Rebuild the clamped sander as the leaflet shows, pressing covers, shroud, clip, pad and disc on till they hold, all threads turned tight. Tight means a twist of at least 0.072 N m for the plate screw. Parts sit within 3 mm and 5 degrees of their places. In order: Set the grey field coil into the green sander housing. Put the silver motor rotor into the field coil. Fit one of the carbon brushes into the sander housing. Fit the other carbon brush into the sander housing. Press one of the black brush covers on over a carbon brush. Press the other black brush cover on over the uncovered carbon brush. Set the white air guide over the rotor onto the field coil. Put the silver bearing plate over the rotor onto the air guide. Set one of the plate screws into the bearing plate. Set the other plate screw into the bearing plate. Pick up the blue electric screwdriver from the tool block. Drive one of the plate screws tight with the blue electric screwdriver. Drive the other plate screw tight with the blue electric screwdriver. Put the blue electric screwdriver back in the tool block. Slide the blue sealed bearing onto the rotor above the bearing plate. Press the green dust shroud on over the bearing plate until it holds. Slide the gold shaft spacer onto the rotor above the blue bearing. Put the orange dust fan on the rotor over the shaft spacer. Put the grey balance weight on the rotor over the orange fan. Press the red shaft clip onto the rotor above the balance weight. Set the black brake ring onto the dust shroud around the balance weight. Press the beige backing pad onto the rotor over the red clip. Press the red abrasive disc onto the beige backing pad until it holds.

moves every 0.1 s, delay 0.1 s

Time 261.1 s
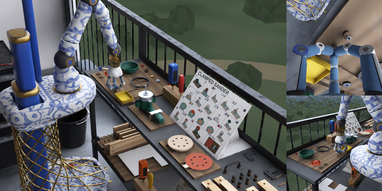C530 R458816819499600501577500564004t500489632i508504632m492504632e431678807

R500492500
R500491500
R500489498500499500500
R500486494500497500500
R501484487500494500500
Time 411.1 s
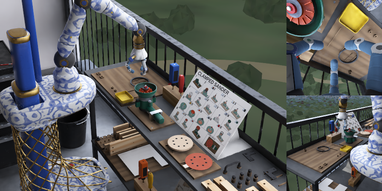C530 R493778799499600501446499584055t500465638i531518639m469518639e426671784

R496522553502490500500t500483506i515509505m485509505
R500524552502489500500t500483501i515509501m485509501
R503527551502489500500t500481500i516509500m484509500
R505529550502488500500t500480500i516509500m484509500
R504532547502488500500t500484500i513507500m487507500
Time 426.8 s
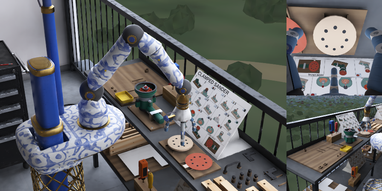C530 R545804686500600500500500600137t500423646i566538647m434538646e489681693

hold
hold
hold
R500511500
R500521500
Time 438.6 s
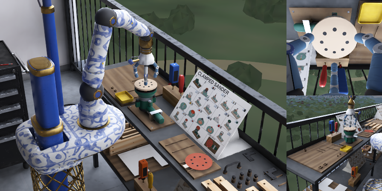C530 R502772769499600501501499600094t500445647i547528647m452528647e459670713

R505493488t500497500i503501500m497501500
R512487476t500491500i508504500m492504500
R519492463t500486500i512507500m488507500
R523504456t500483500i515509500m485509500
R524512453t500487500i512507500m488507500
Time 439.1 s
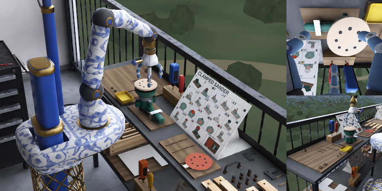C530 R508769758499600502501498600115t500434647i557533647m443533647e456668709

R524514453
R524515453
R524516453
R524516453
R524515454
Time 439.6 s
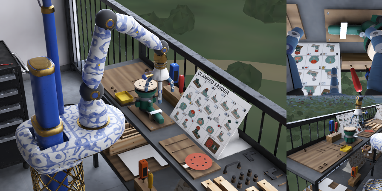C530 R521777733499600502501498600137t500424647i566538647m434538647e460668705

R524515454
R524516453
R524516453
R523516453
R524516454
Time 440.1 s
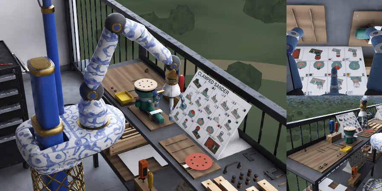C530 R534785709499600502501498600137t500424647i566538647m434538647e470671701

R524516454
R524516454
R523516454
R523516454e527517486
R524516454
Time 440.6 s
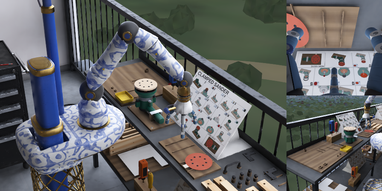C530 R546794685499600502501498600137t500424647i566538647m434538647e484678694

R524516454499500500500
R523516453
R524516454
R523517456
R518518466
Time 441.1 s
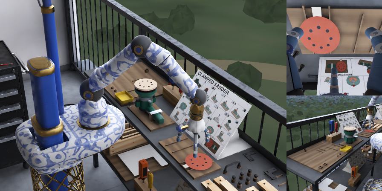C530 R559802660499600501501499600137t500424647i566538647m434538647e498690683

R512517477
R506511489
hold
hold
hold
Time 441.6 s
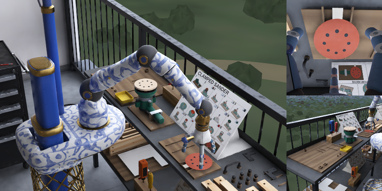C530 R564808652499600501501499600137t500424647i566538647m434538647e504698677

hold
hold
R500499501
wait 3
R501507503500501500500
R501514505
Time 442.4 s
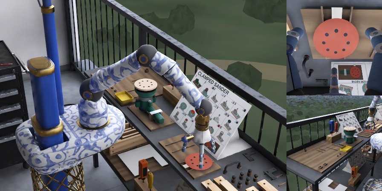C530 R564808652499600501501499600137t500424647i566538647m434538647e504698677

R501518505
R501517502
R500514501
R500511500
hold
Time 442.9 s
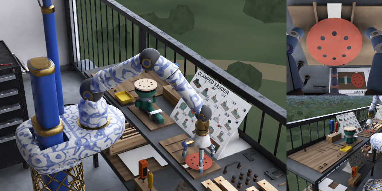C530 R564817654499600501502499600137t500424647i566538647m434538647e507702677

hold
R500500500
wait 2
Rt500500499
R500501500
R500502500
R500502500
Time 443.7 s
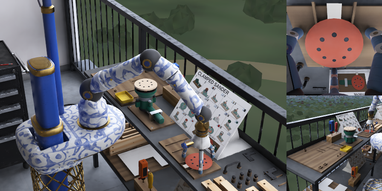C530 R564818654499600501502499600137t500423646i566538647m434538647e507703677

R500500500
hold
Rt500500501
hold
Ri500500499
hold
Rt500504500i497499500m503498500
Rt500505500i495497500m504498500
hold
Rt500504500i496497500m499500500
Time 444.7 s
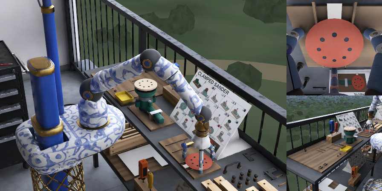C530 R564818654499600501502499600131t500426646i563536647m436537647e507703677

Rt500504500i495497500
Ri495497500
Rt500504500i495497500
Rt500504500i495497500
R500500500500500499500i495497501
Rt500504501i494497501
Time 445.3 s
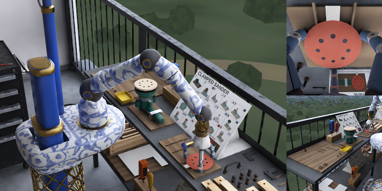C530 R564818654499600501502499600124t500431646i556533646m435537647e507703677

hold
Rt500503500
Rt500500501i496498501m503498501
Rt500504501i492495501m509495502
Rt500505501i490494501m511494503
Rt500507501m509495502
Ri490494501
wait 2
R498492503
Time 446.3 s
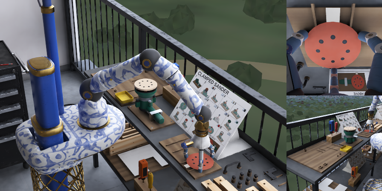C530 R564817654500600501502499600119t500433647i554531647m437536647e507702677

R496483506
R493478512
R490479519i492494500
R486479529
R481478536
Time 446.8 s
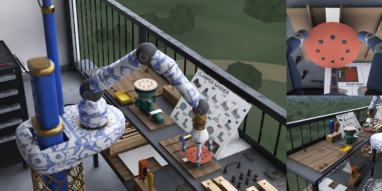C530 R561810659500600501502499600119t500433647i553530647m436536647e503695680

R477478542
R476479546
R476480547
R475481547m508494502
R475481547
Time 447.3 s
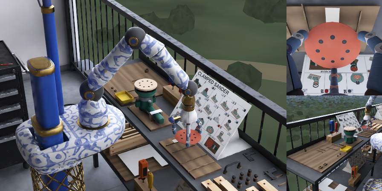C530 R550799680501600500502500600119t500433647i554530647m437536647e490682692

R475481548
R475481548
R475481547501500501500
R475481547
R475481547
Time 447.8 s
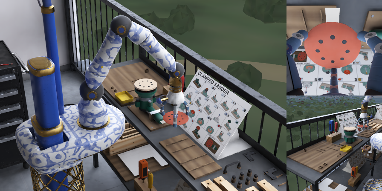C530 R536789705501600500502500600119t500433647i553530647m436535647e475673701

R475481547
R475481547
R476481547
R476481548
R476481548
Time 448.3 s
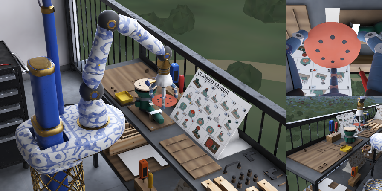C530 R523779729500600500502500600119t500433647i553530647m436535647e462669705

R475481547
R475483547501500501500
R475486548
R475493549m507494502
R476501546
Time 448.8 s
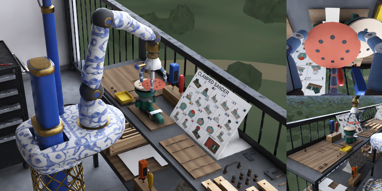C530 R509770754500600501502499600119t500433647i553530647m436535647e456668708

R482513533
R490521519
R496516507
R499506502
Ri493494501m508495502
